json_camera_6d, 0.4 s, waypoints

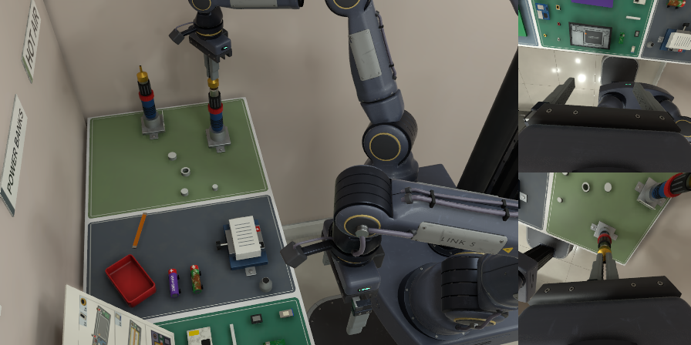R -118 -251 1323, 0 66 75, -66 -57 50, 5. L 127 183 803, 0 66 75, -21 -73 65, 110. Base. Camera 1059, 0 -66 -75
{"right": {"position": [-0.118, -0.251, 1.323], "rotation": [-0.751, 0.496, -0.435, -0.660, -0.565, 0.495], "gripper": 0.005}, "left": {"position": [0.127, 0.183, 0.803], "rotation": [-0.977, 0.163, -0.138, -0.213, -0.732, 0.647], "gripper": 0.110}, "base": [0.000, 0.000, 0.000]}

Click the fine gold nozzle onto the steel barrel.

{"right": {"position": [-0.118, -0.248, 1.326], "rotation": [-0.751, 0.497, -0.435, -0.660, -0.564, 0.496], "gripper": 0.000}, "left": {"position": [0.126, 0.183, 0.803], "rotation": [-0.977, 0.163, -0.137, -0.213, -0.732, 0.647], "gripper": 0.110}, "base": [0.000, 0.000, 0.000]}
